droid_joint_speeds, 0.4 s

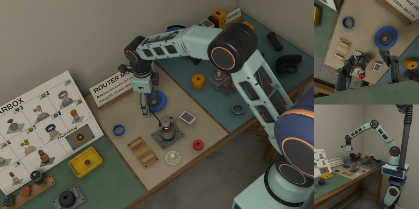R joints -11 37 5 86 -4 58 -26, 566 139 129, -1 0 -100, 69 -73 0, 88. Torso joints 429. Base. Camera -111 485 1118, 53 -30 -80, -59 -80 -10

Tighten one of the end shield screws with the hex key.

[0.31, -0.20, 0.09, 0.37, -0.06, -0.15, -0.66, 0.36, 0.000, 0.000, 0.000, 0.000]
